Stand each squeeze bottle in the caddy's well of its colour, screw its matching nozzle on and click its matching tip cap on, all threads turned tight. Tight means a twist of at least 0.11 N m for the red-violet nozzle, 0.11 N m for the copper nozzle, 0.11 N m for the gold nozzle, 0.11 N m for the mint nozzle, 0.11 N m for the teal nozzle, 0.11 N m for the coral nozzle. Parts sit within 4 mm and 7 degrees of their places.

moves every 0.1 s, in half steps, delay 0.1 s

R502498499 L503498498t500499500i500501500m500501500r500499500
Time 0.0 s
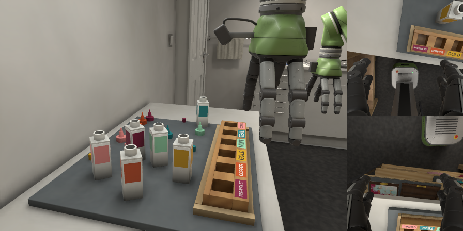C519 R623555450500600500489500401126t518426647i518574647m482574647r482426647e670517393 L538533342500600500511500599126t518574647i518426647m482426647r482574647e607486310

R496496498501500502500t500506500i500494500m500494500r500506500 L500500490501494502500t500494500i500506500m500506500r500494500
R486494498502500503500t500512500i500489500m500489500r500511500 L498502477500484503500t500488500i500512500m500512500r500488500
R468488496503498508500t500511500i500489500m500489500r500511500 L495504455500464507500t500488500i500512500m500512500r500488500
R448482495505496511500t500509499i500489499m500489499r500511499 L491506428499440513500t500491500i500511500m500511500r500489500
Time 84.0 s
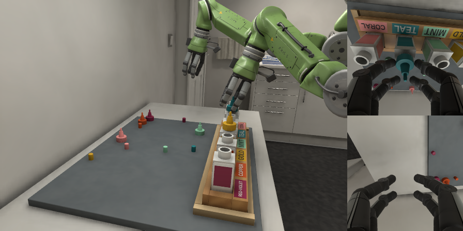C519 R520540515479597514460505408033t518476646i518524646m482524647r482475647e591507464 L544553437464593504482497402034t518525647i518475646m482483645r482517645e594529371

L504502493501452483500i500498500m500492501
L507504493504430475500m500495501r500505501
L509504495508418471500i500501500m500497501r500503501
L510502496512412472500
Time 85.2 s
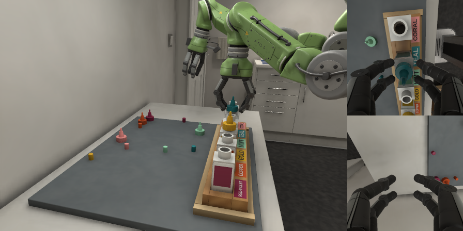C519 R520540515479597514460505408033t518476646i518524646m482524647r482475647e591507464 L548555437501600500594499466040t518528647i518472646m482473647r482527646e586520375

hold
Lt500495500i500505500m500505500r500495500
L503500497
Lt500495500m500505500
Lt500495500i500504500m500505500r500495500
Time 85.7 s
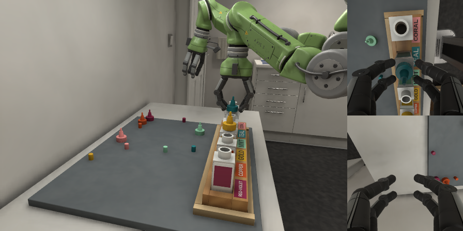C519 R520540515479597514460505408033t518476646i518524646m482524647r482475647e591507464 L548555437501600500594499467034t518525647i518475646m482476647r482524646e586520375

Lt500495500i500504500m500505500r500496500
Lt500495500i500504500m500505500r500496500
Lt500495500i500504500m500505500r500496500
Lt500495500i500504500m500505500r500496500
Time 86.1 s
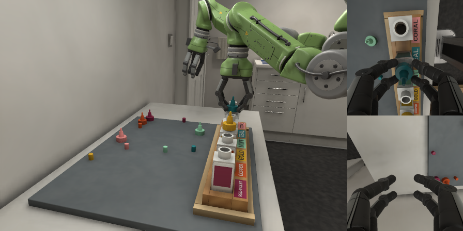C519 R520540515479597514460505408033t518476646i518524646m482524647r482475647e591507464 L548555437501600500594499467022t518518647i518480646m482481647r482519646e586520375

Lt500495500i500504500m500505500r500496500
Lt500495500i500504500m500505500r500495500
Lt500500499i500504500m500500499
Lt500501499i500505500m500500499r500498500
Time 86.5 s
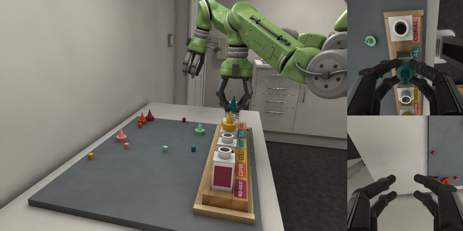C519 R520540515479597514460505408033t518476646i518524646m482524647r482475647e591507464 L548555437501600500594499467014t518514647i518484646m482484647r482516647e586520375

Lt500497499i500502499m500505498r500498499
Lt500492498i500506498m500511497r500493497
Lt500489497i500511495m500515495r500488495
Lt500493497i500508496m500512496r500490496
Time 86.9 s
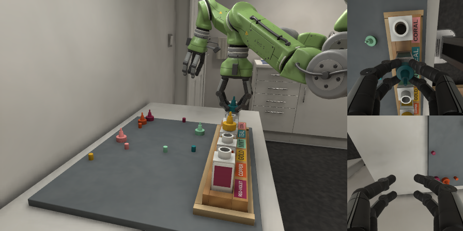C519 R520540515479597514460505408033t518476646i518524646m482524647r482475647e591507464 L548555437501600500594499467011t519513646i518485646m482485647r482515647e586520375

Li500508497r500491497
Le502492496
L502500496500526503500
L502500496500574503500
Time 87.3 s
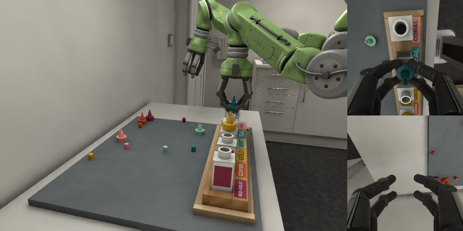C519 R520540515479597514460505408033t518476646i518524646m482524647r482475647e591507464 L548555437501600500594499467009t519511646i518487646m482486646r482514646e586520375

L503500497500610500500
L501500499500622500500t499493498i500508497m500511496r500490496
L500500497500624500500t499492497i500510496m500512495r500489495
L503500497500622500500i500511496m500514495r500488495
